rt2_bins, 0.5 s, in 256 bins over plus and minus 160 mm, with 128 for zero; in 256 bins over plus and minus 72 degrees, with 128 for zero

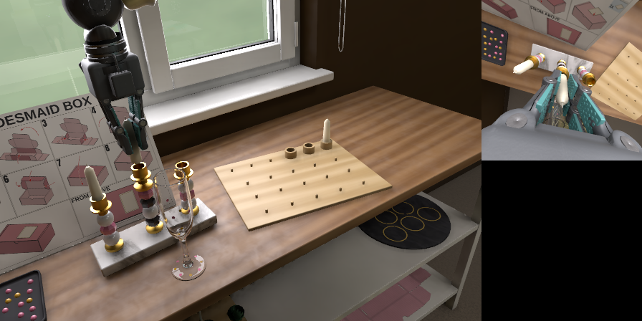R 760 120 997, -1 0 -100, -27 -96 1, 15. Camera 207 423 1286, 59 -62 -51, -75 -65 -8

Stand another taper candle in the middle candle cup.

0 128 129 126 128 128 128 239
